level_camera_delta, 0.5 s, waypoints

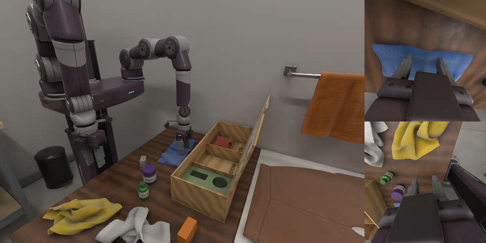R -314 385 509, 1 100 0, -97 1 25, 37. L 7 507 774, 1 100 -1, -40 0 -92, 64. Base. Camera 532, 0 41 91, 100 1 0

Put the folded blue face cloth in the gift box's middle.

R500500500 L500506500 B500500500
